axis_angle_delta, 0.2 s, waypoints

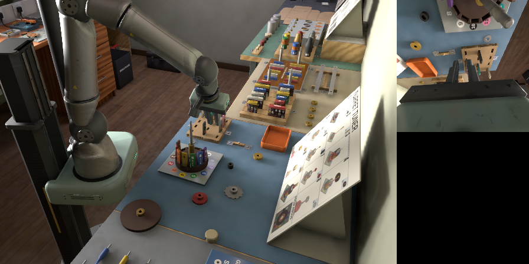R 432 52 119, 13 35 -93, -94 35 0, 18. Base. Camera 433 -862 703, -5 82 -57, 100 5 -1

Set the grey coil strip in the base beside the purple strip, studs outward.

position: 1.3 5.5 -1.1; rotation: 0.40 -0.17 0.90 0.5; gripper: 1.8
base: 0.0 0.0 0.0
